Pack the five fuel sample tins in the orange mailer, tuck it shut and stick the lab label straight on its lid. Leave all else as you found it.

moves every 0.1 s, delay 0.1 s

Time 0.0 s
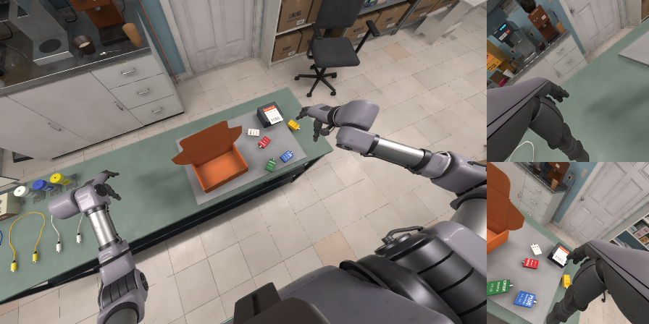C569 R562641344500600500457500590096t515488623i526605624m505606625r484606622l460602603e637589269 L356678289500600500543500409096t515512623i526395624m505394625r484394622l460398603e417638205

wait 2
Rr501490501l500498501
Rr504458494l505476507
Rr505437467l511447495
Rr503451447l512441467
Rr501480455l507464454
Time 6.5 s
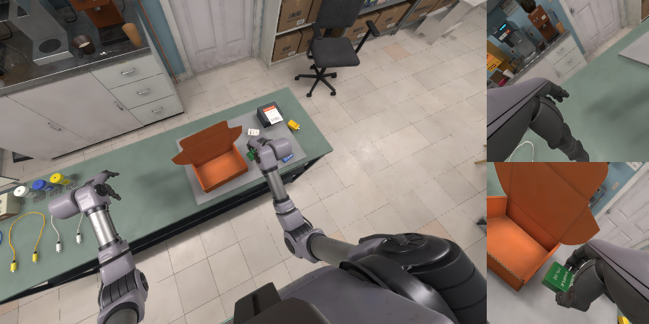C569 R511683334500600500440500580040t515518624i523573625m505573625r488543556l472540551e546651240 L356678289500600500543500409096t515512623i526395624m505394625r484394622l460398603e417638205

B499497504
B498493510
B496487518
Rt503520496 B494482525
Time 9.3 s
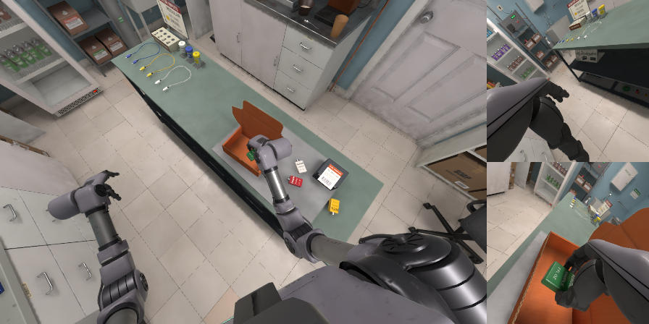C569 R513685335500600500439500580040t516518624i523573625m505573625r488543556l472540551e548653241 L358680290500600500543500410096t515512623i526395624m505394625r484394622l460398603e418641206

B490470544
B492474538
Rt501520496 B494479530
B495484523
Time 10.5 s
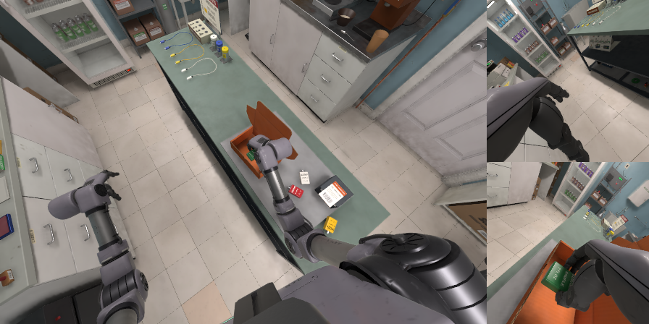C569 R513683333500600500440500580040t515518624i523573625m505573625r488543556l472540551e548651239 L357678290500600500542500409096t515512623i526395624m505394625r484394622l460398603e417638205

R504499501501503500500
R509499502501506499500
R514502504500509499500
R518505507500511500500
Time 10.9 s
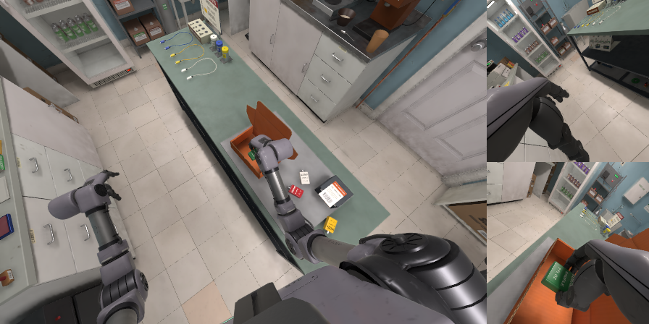C569 R516683334501600501445499584040t515518624i523573625m505573625r488543556l472540551e548651238 L357678290500600500542500409096t515512623i526395624m505394625r484394622l460398603e417638205

R518508508500511500500
R514509506499509500500
R507506504
hold
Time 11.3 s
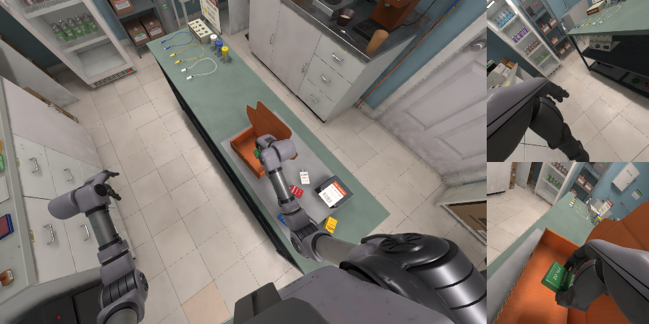C569 R523686337500600500458500591040t515518624i523573625m505573625r488543556l472540551e553652239 L357678290500600500542500409096t515512623i526395624m505394625r484394622l460398603e417638205

R501500500500500500500
hold
R500500500
hold
hold
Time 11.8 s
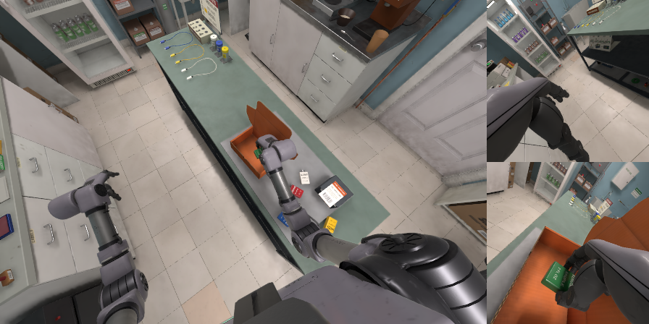C569 R523687337500600500458500591040t515518624i523573625m505573625r488543556l472540551e554652239 L357678290500600500542500409096t515512623i526395624m505394625r484394622l460398603e417638205

hold
R500503501
R499508502500501501500
R499517503
R500525503
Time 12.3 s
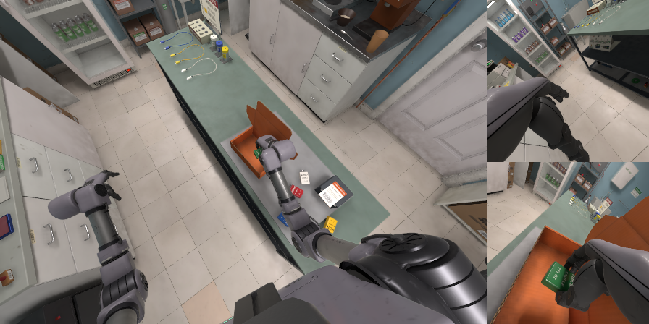C569 R523689338500600500459500591040t515518624i523573625m505573625r488543556l472540551e554652239 L357678290500600500542500409096t515512623i526395624m505394625r484394622l460398603e417638205

R500529503
R499532502
R499529501
R500524500
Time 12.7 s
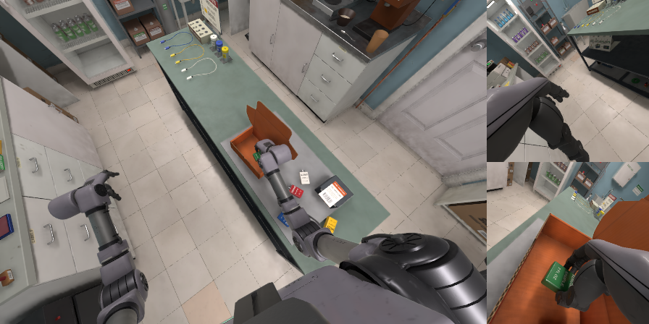C569 R522702339500600500459500591040t515518624i523573625m505573625r488543556l472540551e555652240 L357678290500600500542500409096t515512623i526395624m505394625r484394622l460398603e417638205

R500516500
R500509500t501515498i500493499m500492498
R500504500t500505499i500497499m500497499
R500501500t500500499i500501500m500501500
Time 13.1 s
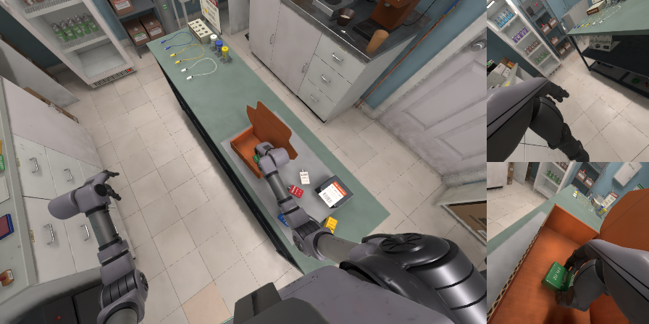C569 R522708339499600500459500591040t515518624i523573625m505573625r488543556l472540551e555652240 L357678290500600500542500409096t515512623i526395624m505394625r484394622l460398603e417638205

Rt500499500
Ri500501500m500501500
Ri500501500m500501500
R500500500t500498500i500503500m500503500
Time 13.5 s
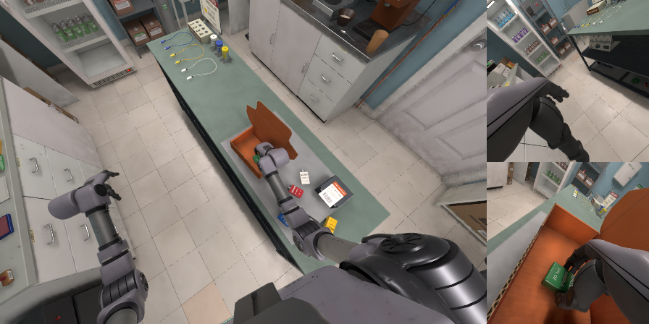C569 R522709339500600500459500591044t515516624i523574625m505574625r488543556l472540551e555652240 L357678290500600500542500409096t515512623i526395624m505394625r484394622l460398603e417638205

Rt500494500i501506500m500507500r500499503l500499502
Rt500495500i501507500m500507500r500499505l500499504
Rr500499505l500499504
Rr500499506l500499505
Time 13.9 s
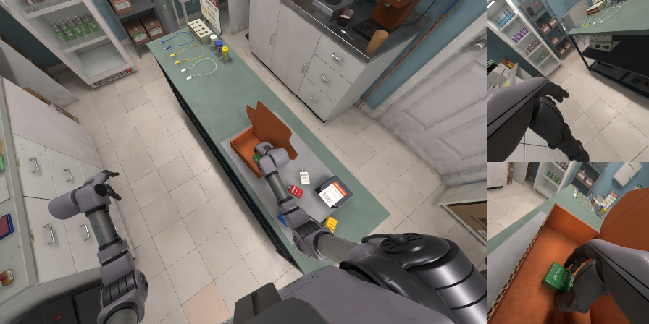C569 R522709339499600500459500591055t515511624i524581625m505581625r488542559l473539554e555652240 L357678290500600500542500409096t515512623i526395624m505394625r484394622l460398603e417638205

Rr500499505l500499504
Rr500499504l500499504
Rt500501500
hold
hold
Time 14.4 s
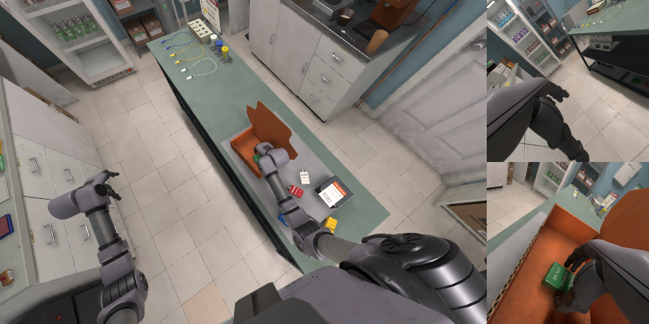C569 R522709339499600500459500591057t515511624i524582625m505582625r489540566l473538559e555652240 L357678290500600500542500409096t515512623i526395624m505394625r484394622l460398603e417638205

R500495500
R500489500500501500500
R500480500
R500471499500500500500t500498500i500502500m500502500
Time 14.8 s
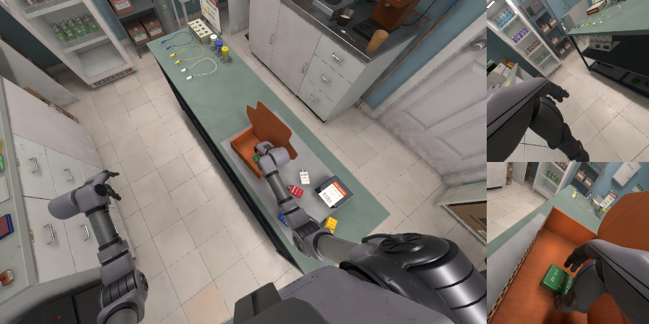C569 R522704339499600500459500591056t515511624i524582625m505582625r489540566l473538559e555652240 L357678290500600500542500409096t515512623i526395624m505394625r484394622l460398603e417638205

R502466495500496499500t500495500i500505500m500505500
R504465488500492499500
R507472476500486500500
R511480464500479500500
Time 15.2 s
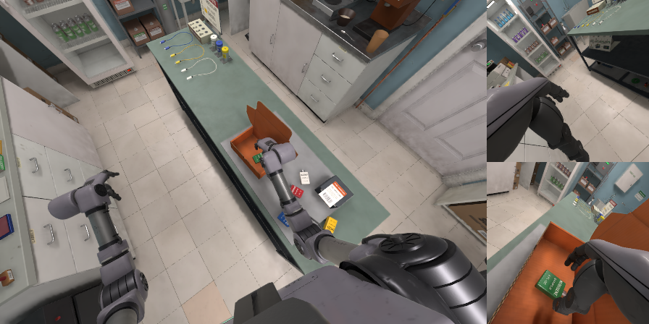C569 R523691335500600501452499588065t515507624i524587625m505587625r489540566l473538559e556652238 L357678290500600500542500409096t515512623i526395624m505394625r484394622l460398603e417638205

R515489454500473500500
R517496449500469500500
R518500448499468500500
R519502447499468500500
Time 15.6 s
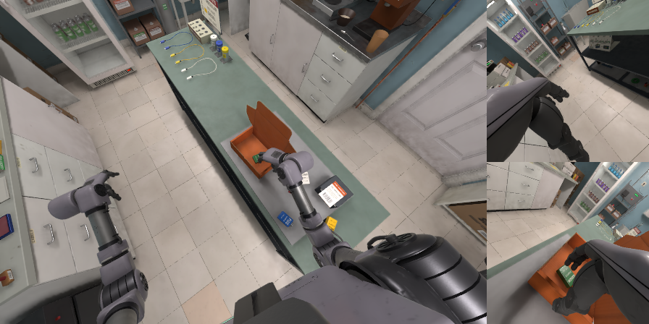C569 R531687312501600502417500556066t515507624i524587625m505587625r489540566l473538559e577651225 L357678290500600500542500409096t515512623i526395624m505394625r484394622l460398603e417638205

R519504447499468501500
R519505446498468501500
R520505445498468501500
R520505445499468501500
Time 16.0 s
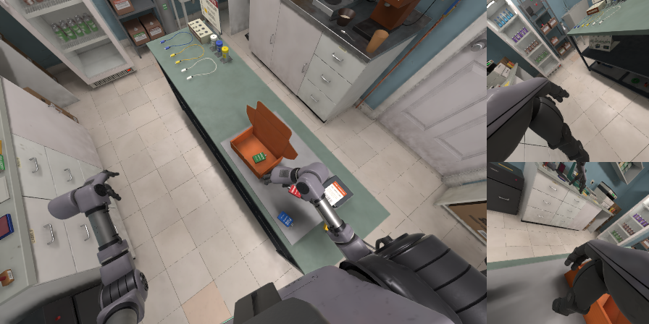C569 R538688292500600501402500518066t515507624i524587625m505587625r489540566l473538559e594645219 L357678290500600500542500409096t515512623i526395624m505394625r484394622l460398603e417638205

R518505447499468501500
R517506450500467500500
R515507455500467500500
R513508462499469500500
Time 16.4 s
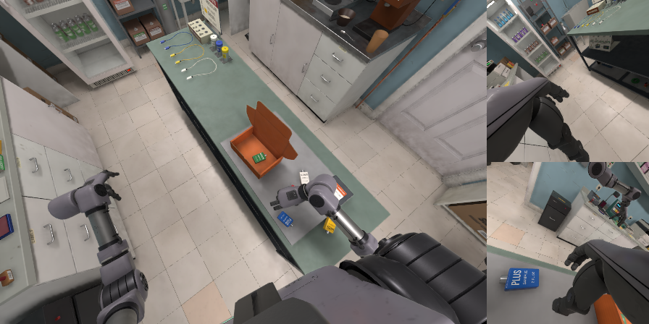C569 R546690270499600502405500470066t515507624i524587625m505587625r489540566l473538559e609636212 L357678290500600500542500409096t515512623i526395624m505394625r484394622l460398603e417638205

R510509471499470499500
R507509478499472499500
R504508486499479499500
R503506494499486499500
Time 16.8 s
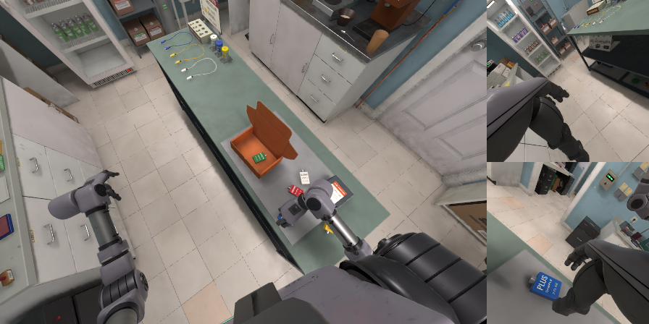C569 R549693258499600501425500434066t515507624i524587625m505587625r489540566l473538559e604638207 L357678290500600500542500409096t515512623i526395624m505394625r484394622l460398603e417638205

R502504498499492499500
hold
hold
R500501500
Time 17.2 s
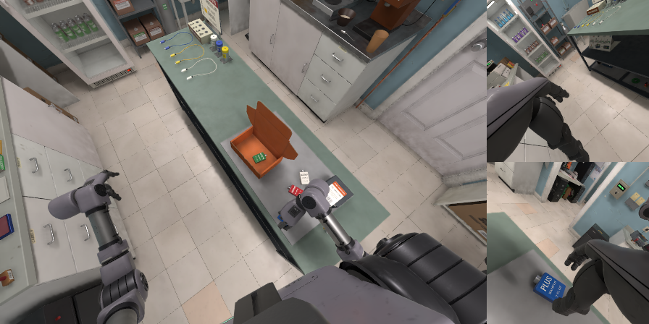C569 R550694257500600500432500426066t515507624i524587625m505587625r489540566l473538559e598641206 L357678290500600500542500409096t515512623i526395624m505394625r484394622l460398603e417638205

hold
hold
R500503500
R500507500
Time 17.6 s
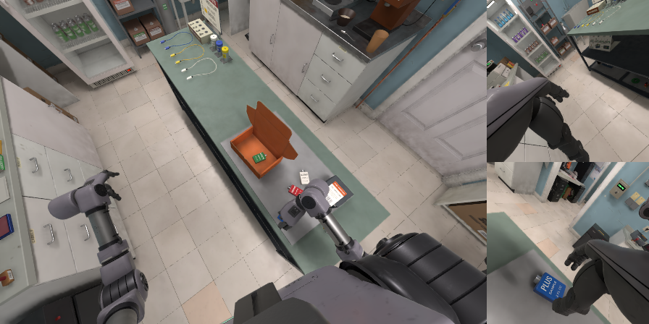C569 R550695257500600500432500427066t515507624i524587625m505587625r489540566l473538559e598641206 L357678290500600500542500409096t515512623i526395624m505394625r484394622l460398603e417638205

R500513499
R500519499
R500523499
R500523499t500503500i500497500m500498500
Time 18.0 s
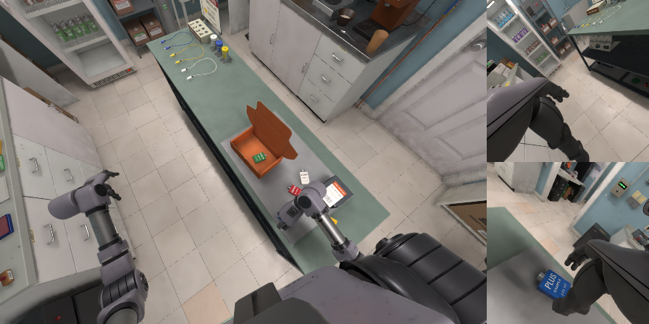C569 R550701257500600500432500427066t515507624i524587625m505587625r489540566l473538559e595642205 L357678290500600500542500409096t515512623i526395624m505394625r484394622l460398603e417638205

R500519499t500506500i499494500m500495500
R500513500t500509500i499491500m500492500
R499508501t500510500i499490500m500490500
R500504500t500511500i499490500m500489500
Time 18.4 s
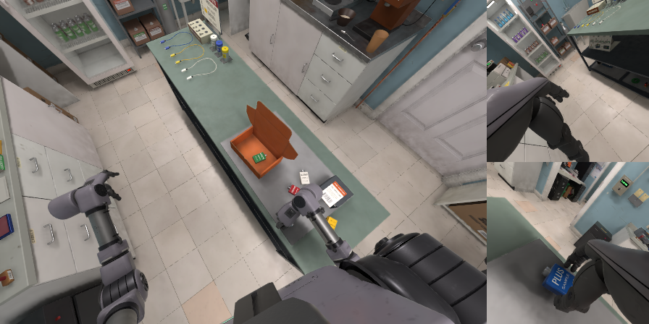C569 R550709257500600500432500427051t515514624i523579625m505581625r489540566l473538559e591643205 L357678290500600500542500409096t515512623i526395624m505394625r484394622l460398603e417638205

Rt500504500i500495500m500495500
Rt500498500i500499500m500499500
Rt501506499i500497500m500497499r500500499l500500499
Rt502515497i500494499m500493498r500500497l500500497
Rt502521496i499491498m500491497
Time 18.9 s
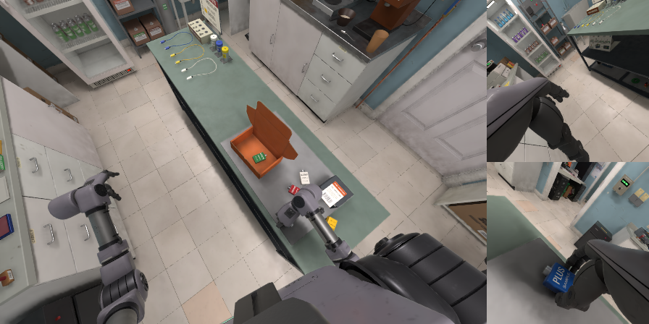C569 R550710257500600500432500427042t514517624i523574625m505575626r489540566l473538559e591643204 L357678290500600500542500409096t515512623i526395624m505394625r484394622l460398603e417638205

Rr500500497l500500498
Rt502520496i499489498m500489497r500500497l500500498
Rl500500498
Rr500500497l500500498
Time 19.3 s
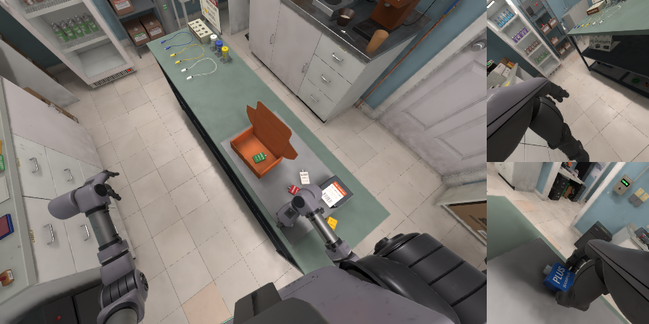C569 R550710257500600500432500427040t515519624i523573625m505574625r489540561l473538556e591643204 L357678290500600500542500409096t515512623i526395624m505394625r484394622l460398603e417638205

R500496500
R500491501r500501497l500501498
R499483502
R498475503500503500500
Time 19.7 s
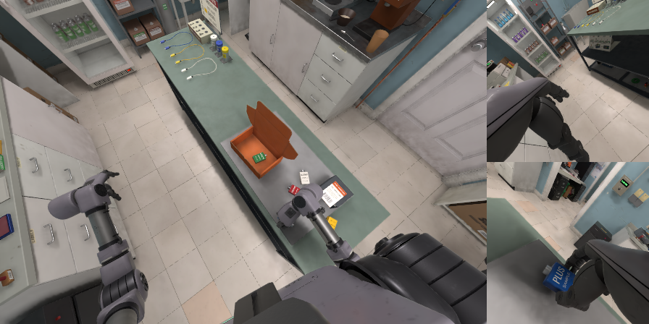C569 R550707257500600500432500427040t515519624i523573625m505573625r488541558l473538553e591643204 L357678290500600500542500409096t515512623i526395624m505394625r484394622l460398603e417638205

R495469509500508501500r500501499l500501498
R492467516501514501500
R486470526501521501500
R482475534500526501500
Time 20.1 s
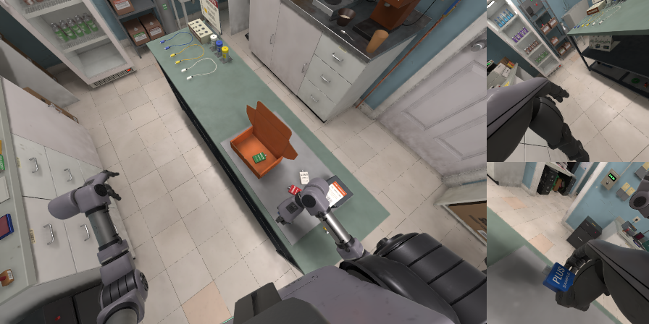C569 R547694262500600501421501438040t515519624i523573625m505573625r488542556l472539551e599641207 L358678290500600500542500409096t515512623i526395624m505394625r484394622l460398603e417638205

R480483541500528501500
R479488544500530501500
R478492547500531501500
R478494550501531501500
